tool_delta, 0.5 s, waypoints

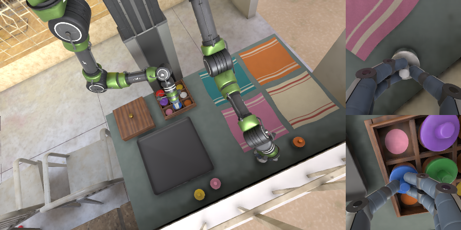R -190 1018 500, 0 100 -1, -28 1 96, 5, tips 0 -13 146, 12 9 146, -12 10 147. L 225 1027 188, 0 100 0, 86 0 -51, 4, tips 0 16 144, 12 -3 146, -12 -8 146. Base. Camera 1081, -19 90 38, 98 20 0

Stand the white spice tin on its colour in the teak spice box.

R500500500500500500526t500488500i500517500m500516499 L500500500500500500496t500491497i500506498m500509496 B500500500
